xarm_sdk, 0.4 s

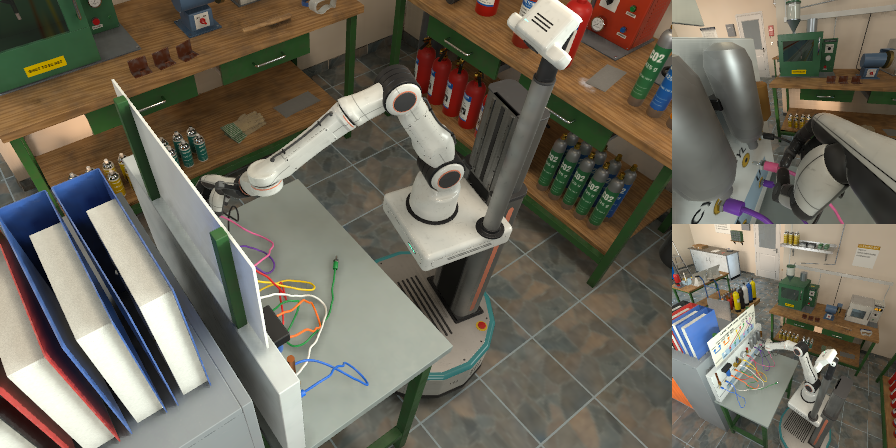R 781 -155 188, 60 10 -80, 17 -99 0, 0, tips 25 55 156, 27 76 157, 9 64 88, -14 61 79, -31 60 72. Base. Camera 831 953 1409, -26 -58 -77, -92 39 1
arm.set_servo_cartesian([781.4, -155.4, 187.5, 180.0, -37.2, 9.6])
arm.set_gripper_position(0)
arm.move_thumb(24.8, 55.4, 155.7)
arm.move_index(26.6, 75.6, 157.1)
arm.move_middle(9.4, 64.4, 88.3)
arm.move_ring(-14.2, 61.2, 79.3)
arm.move_little(-31.1, 59.5, 71.9)
base.move(0.0, 0.0, 0.0)

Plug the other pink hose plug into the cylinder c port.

arm.set_servo_cartesian([791.7, -154.5, 189.4, 180.0, -37.2, 9.7])
arm.move_thumb(25.1, 63.6, 151.5)
arm.move_index(27.1, 68.2, 153.0)
arm.move_middle(9.4, 63.6, 89.2)
arm.move_ring(-14.5, 61.7, 79.0)
arm.move_little(-30.4, 59.5, 71.9)
